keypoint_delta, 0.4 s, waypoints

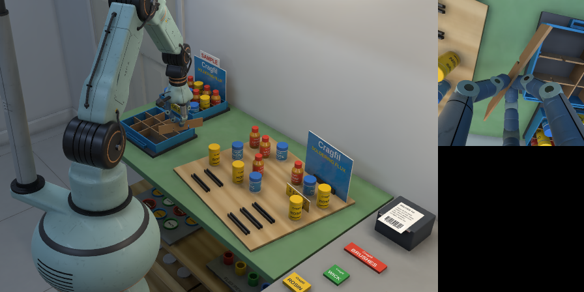R -134 932 1560, 1 100 0, -38 0 92, 0, tips 0 -10 146, 6 4 146, -6 4 146. Base. Camera 1064, 0 55 83, 100 0 0

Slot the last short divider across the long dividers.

R439526574501500509496499495t500511494i488492492m512491492
